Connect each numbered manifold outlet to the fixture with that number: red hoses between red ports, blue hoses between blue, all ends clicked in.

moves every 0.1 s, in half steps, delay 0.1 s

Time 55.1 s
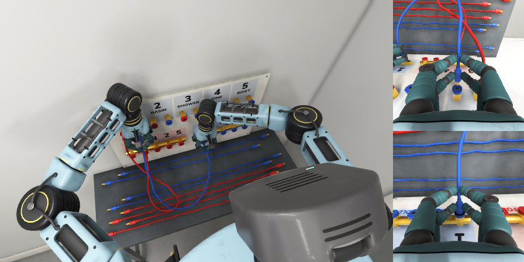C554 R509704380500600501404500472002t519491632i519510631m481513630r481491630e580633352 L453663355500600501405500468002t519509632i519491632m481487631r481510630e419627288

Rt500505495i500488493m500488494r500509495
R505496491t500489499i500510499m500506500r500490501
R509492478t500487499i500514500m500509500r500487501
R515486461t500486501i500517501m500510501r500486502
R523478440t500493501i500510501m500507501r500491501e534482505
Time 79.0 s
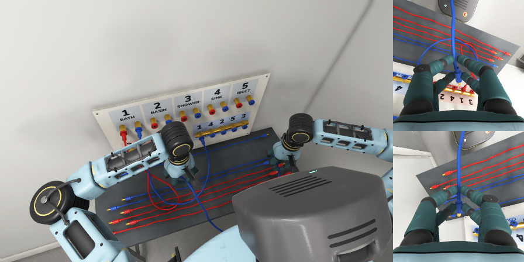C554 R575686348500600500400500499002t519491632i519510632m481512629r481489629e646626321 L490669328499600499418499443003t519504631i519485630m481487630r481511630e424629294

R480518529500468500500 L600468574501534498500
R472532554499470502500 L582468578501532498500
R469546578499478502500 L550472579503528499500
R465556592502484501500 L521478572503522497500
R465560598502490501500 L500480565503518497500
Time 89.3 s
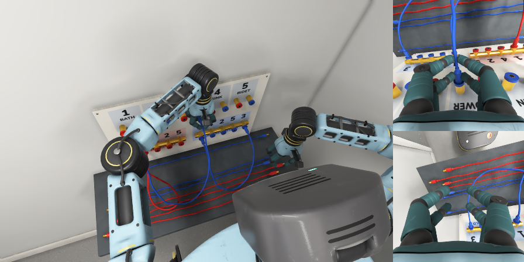C554 R576681350500600500401500490028t519478631i519522631m481522631r481478631e647625321 L504663378499600506402500481003t519504631i519485630m481488630r481511630e457620315

Lt500478484i500537476m500534476r500467477
Lt500500496i500514493m500512494r500490494
Rt500494500i500506500m500506500r500494500 L499496489t500510500i500501500m500498500r500503501
R501498496500502500500t500482500i500518500m500518500r500482500 L503480478t500524501i500485501m500483501r500517501
R503500497500504500500 L504464461498494499500t500539500i500467501m500468500r500532500
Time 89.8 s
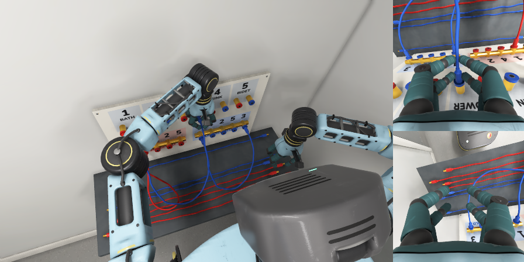C554 R576681350500600500401500490033t519475631i519524631m481525631r481475631e647625320 L504663378499600506402500482006t519510630i519487630m481486630r481514630e457620315

R508502501500510500500 L504458440496482499500t500541500i500457500m500457499r500543499
R515504505500518500500 L501466423494468498500t500530499i500467499m500467499r500533499
R520506509501522498500 L494476412494458498500t500515500i500482499m500482499r500518499e450492480
R524506510501526498500 L483484407492454498500t500505500m500494500r500506500e441480473
R526506510501528498500 L461494406492454498500e426486462
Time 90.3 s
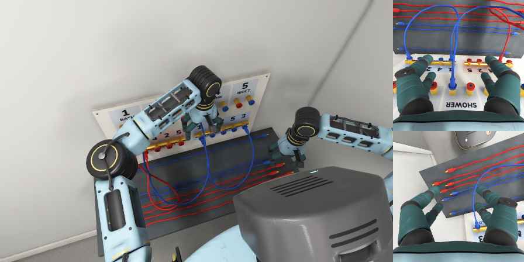C554 R579682351500600500400500500063t519460631i519539631m481540631r481460631e648625319 L504656364499600503407500464093t519555631i519446631m481445631r481555631e451619313

R528508511500530500500 L438504405495454496500e411498449
R528508511500530500500 L413516411496458499500
R526506510500528500500 L396524419496462499500
R524506510503528499500 L386528424496466499500
R526506510503526499500 L383530427496466499500
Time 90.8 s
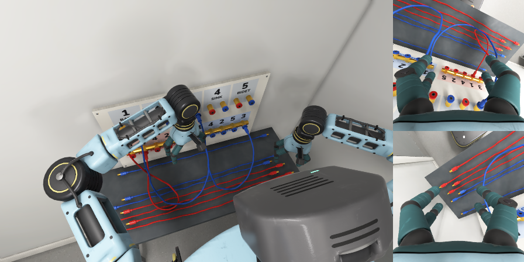C554 R585684354500600499402500522063t519460631i519540631m481540631r481460631e650626314 L489658346500600501422501437094t519556631i519445631m481445631r481555631e432618301

R526506510501526498500 L383530427498466499500
R527506508500526500500 L384532428497466501500
R527506508500528500500 L384530428497466501500e438512384
R527508508500528500500 L384532428497466501500
R525508512500528500500 L384532430497466501500
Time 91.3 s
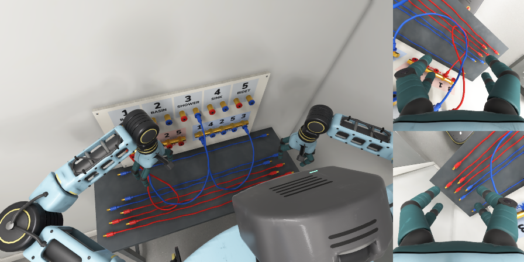C554 R591685356500600500409500541063t519460631i519540631m481540631r481460631e652626311 L464665332500600501440501420094t519556631i519445631m481445631r481555631e414624279

R524512516501528498500 L385538434497466501500
R521518526501532498500 L385550447497464501500
R515530538501534498500 L388564462499460502500
R508542555500538500500 L399580489499460502500
R500552567502540501500 L410592511499460502500
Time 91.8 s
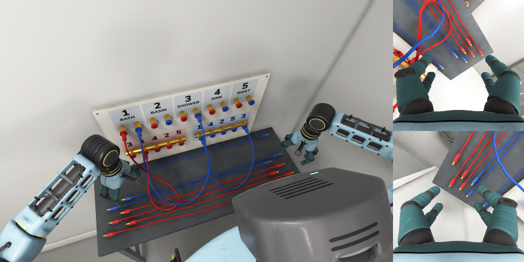C554 R596689362500600499421501561063t519460631i519540631m481540631r481460631e652627310 L440675321500600500464500407094t519556631i519445631m481445631r481555631e407626253

R493560575502540501500 L422602534499462502500
R489564580502538501500 L431608545500462500500
R487564582502538501500e455506570 L438610552502464501500
R485564581503538499500 L439610552501464503500
R485564581503540499500 L441610553501464503500
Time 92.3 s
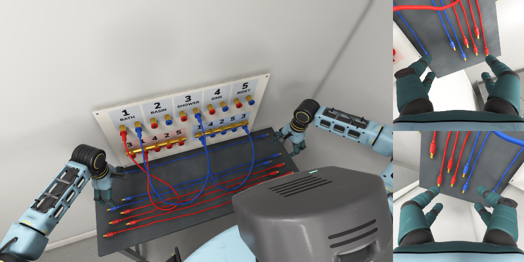C554 R594703379500600499442501581063t519460631i519540631m481540631r481460631e645628323 L424697329501600499491499400094t519556631i519445631m481445631r481555631e407631254

R485564581503538499500 L443608553501464503500
R482566582502538501500 L449608555502466501500
R480568582504534501500 L461604557503468503500
R475570574504526501500 L493588556503476503500
R472570562503516499500 L527570555503484503500e532532571
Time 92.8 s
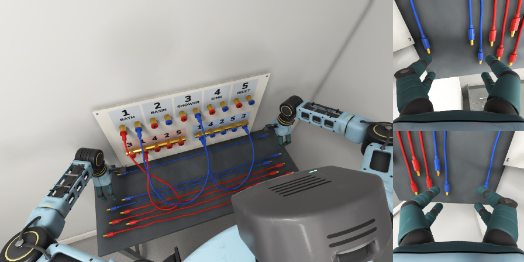C554 R590717397500600499466501594063t519460631i519540631m481540631r481460631e632632337 L413720341501600499517499401094t519556631i519445631m481445631r481555631e411640267

R470566549502508501500 L555552553
R470558541 L563538547
R476544530 L554526536
R481530519 L539516523
L522508511
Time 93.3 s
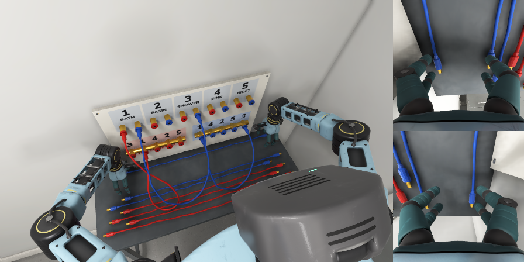C554 R585730407500600499472501596063t519460631i519540631m481540631r481460631e616641345 L423731351500600499522499402094t519556631i519445631m481445631r481555631e418646280

hold
R499500497
hold
hold
hold
hold
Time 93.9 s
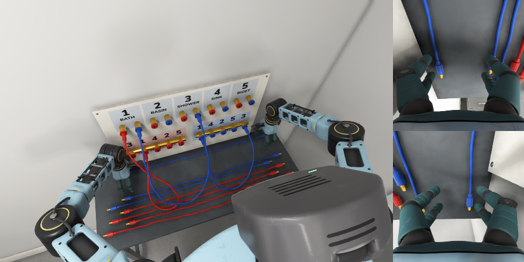C554 R583731408500600500471500596063t519460631i519540631m481540631r481460631e614643346 L425731352500600500521500402094t519556631i519445631m481445631r481555631e419647281

R503498499
L503498499
hold
hold
hold
R499506502 L501508504500498500500
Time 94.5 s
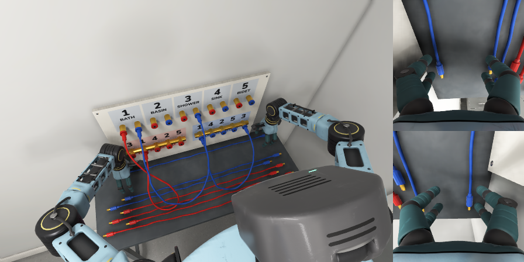C554 R584731408500600500471500596063t519460631i519540631m481540631r481460631e614643346 L425731353500600500521500402094t519556631i519445631m481445631r481555631e419647281

R499516504501502498500 L499516510
R499526504 L499526510
R497528501 L501530504
R498524499 L500526500
R499516497t500501500r500501500 L501518496t500498500i500502500m500501500r500499500
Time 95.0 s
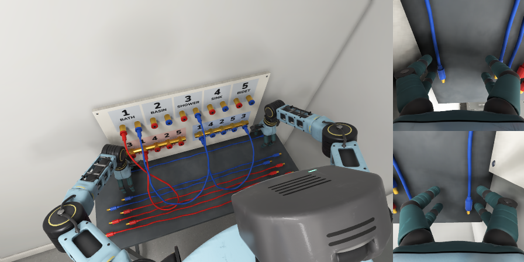C554 R583736409500600499472501596063t519460631i519540631m481540631r481460631e611645346 L425736354500600500522500403094t519556631i519445631m481445631r481555631e421649284

R501508496502498501500t500506500i500491499m500491499r500510499 L502508494500502500500t500490502i500515502m500513502r500486502
R502502492502496501500t500504500i500497500m500496500r500504500e499496502 L501502490500504500500t500480501i500531500m500530500r500470500
R504500489500494500500t500511499i500483498m500484498r500516498 L502500488500506500500t500468498i500547493m500547493r500452493
R504500489500492500500t500520496i500470493m500471493r500528493 L502500486500506500500t500460491i500557479m500558479r500443479
R503500490500492500500t500516497i500475494m500475494r500524494 L504502487500506500500t500508499i500486499m500487499r500513499
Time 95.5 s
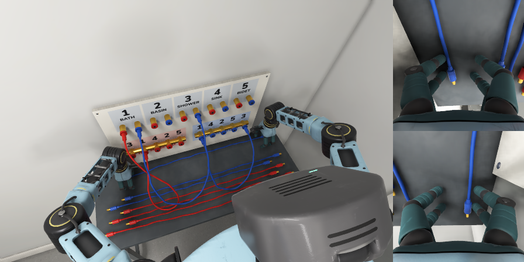C554 R584737408500600500470500595047t519468630i519531631m481532631r481470630e610645346 L425737353500600500520500402037t519531631i519478630m481477631r481523630e421650284

R503500490500494500500t500495501i500507501m500507501r500492501 L502500486500506500500t500509501i500480503m500481503r500520503
R503498490500494500500m500517504r500482504 L502498486500508500500t500526503i500455506m500462503r500538503
R503498490500494500500t500491502i500516504m500516504r500482504 L503498484500508500500t500501501i500489502m500491501r500509501
R503500490500492500500t500495501i500508501m500508501 L504500487500508500500t500508500i500490500m500490500r500509500
R503500490500492500500t500499501i500502501m500503501r500499501 L504500487500506500500t500501500i500501500m500501500r500498500
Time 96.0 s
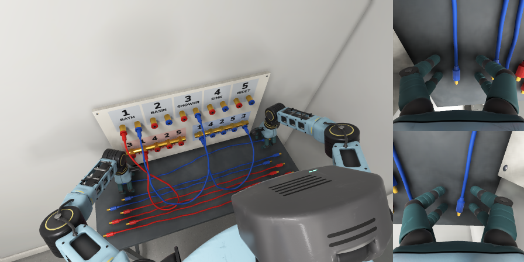C554 R584737407500600500465500594044t519469631i519530631m481529631r481469631e612645346 L425737351500600500515500401061t519537631i519460631m481460631r481540631e420649281

R503500490t500500501 L504500489500506500500
R503500490500494500500t500503500i500494500m500494500r500506500 L502500488500506500500i500501500
R504502489500494500500t500510498i500483497m500483497r500516497 L504500487500506500500t500491499i500513499m500513499r500487499
R504502489500494500500t500516496i500474493m500474493r500524493 L504500487500506500500t500483497i500525496m500525496r500476496
R502500492t500512497i500482495m500481495r500517495 L503498490t500479496i500531493m500531493r500470493
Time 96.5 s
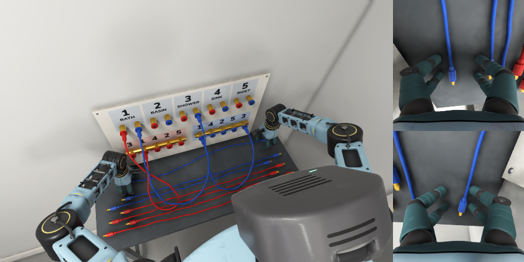C554 R585737406500600500461500592032t519475630i519523630m481523630r481477630e614644345 L426737348500600500510500401055t519536631i519464631m481465631r481535631e419649279

R501494498500502500500t500510498i500487496m500486496r500513496 L501494498500498500500t500478495i500530491m500530491r500471491
R498486506500508500500t500494503i500513504m500512504r500489504 L498486508500492500500t500471489i500538480m500537480r500463480
R497478510500514500500i500517505m500514504r500487504 L495478517500486500500t500505503i500489505m500488505r500511505
R494476511500514500500i500519505m500516504r500486504 L496478520500486500500m500480508r500518508
Ri500507502m500507502r500494502 Lm500479508r500519508
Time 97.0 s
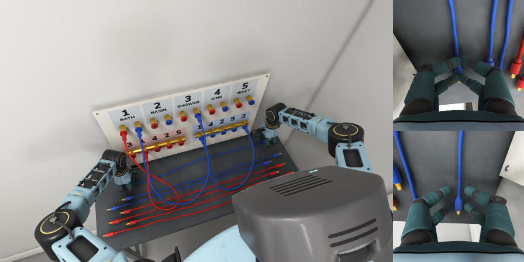C554 R585735406500600500465500593026t519479631i519521630m481521631r481478631e614644345 L426735349500600500514500401002t519513627i519494625m481492626r481509626e418648279

Ri500501500m500501500r500500501 Lt500506502m500489503r500510503
Ri500497499m500498499r500503499 Lm500498500
hold
R501498496t500502499i500497499m500496499r500504498 L501498496500496500500t500499500i500503499m500504499r500495499
R500496494t500506498i500491497m500490497r500510497 L502496492500490500500t500494499i500511497m500511497r500488497
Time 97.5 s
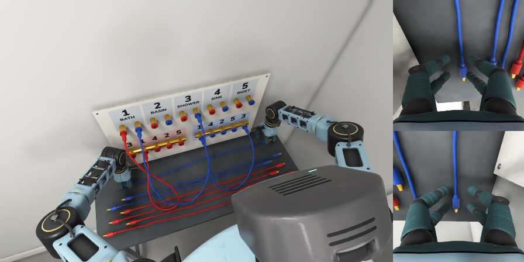C554 R584734407500600500467500594031t519477631i519524631m481524631r481476631e614643346 L426734351500600500517500401030t519523631i519477631m481476631r481524631e419648281

R499496491500502500500t500502500i500497500m500497500r500503500 L506496489500484500500t500498500i500505499m500504499r500495499
R499494489t500507498i500490497m500490497r500510497 L506494487500482500500t500500501i500498500m500499500r500502500
R501500490t500497501i500503501m500503501r500496501 L506500489500484500500
R501510492i500503501r500496501 L504512493i500495501
R500522494r500494502 L501522496500494500500i500498501m500498501
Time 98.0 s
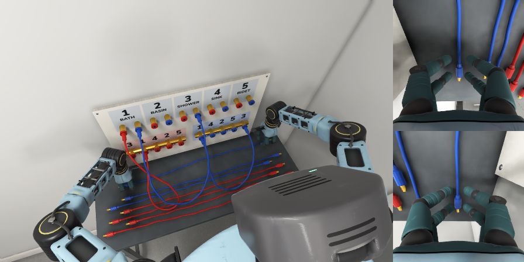C554 R584734406500600500468500595020t519481630i519518629m481517629r481483629e615643345 L426734349500600500528500404026t519522631i519479630m481479630r481521631e418648279

R499528497 L501528498
R501524498 L501524498
hold
Ri500501501m500501501
R501508498t500504501i500497501m500496501r500504501 Lt500495500i500505500m500505500r500496500
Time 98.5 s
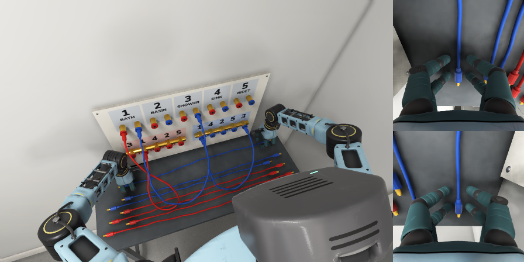C554 R584737406500600500468500595026t519479630i519522630m481522631r481479630e613645345 L426737349500600500529500404027t519521631i519478631m481477631r481522631e419650280

Lt500495500
Ri500496500
Rt500506500i500495500m500494500r500505500 Lt500494500i500505500m500505500r500496500
Rt500506500i500495500m500494500r500506500 Lt500495500i500505500m500505500r500496500
Rt500506500i500495500r500506500 Lt500495500m500505500
